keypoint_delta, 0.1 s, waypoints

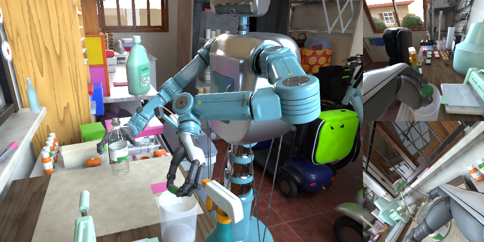R -221 403 789, 33 7 -94, -94 0 -33, 96, tips 16 -12 123, 21 106 124, 4 106 126. L -14 371 508, -46 80 -38, -64 0 76, 24, tips 15 -29 124, 21 -69 125, 4 -66 124. Camera 522, 0 36 93, 100 0 0

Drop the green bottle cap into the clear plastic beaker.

R498497506500503500500501501t500500500i500500500m500500500 L502504500510500488490500512t502488497i499510498m500504499
